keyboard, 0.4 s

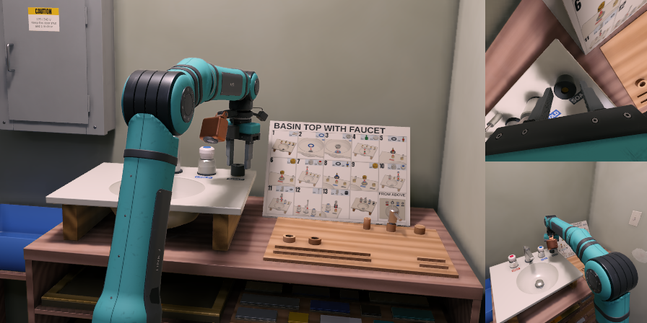R -1 350 1601, -1 100 0, 80 1 -59, 52. Base. Camera 1328, 1 21 98, 100 -3 0

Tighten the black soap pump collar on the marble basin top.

> e20 x15
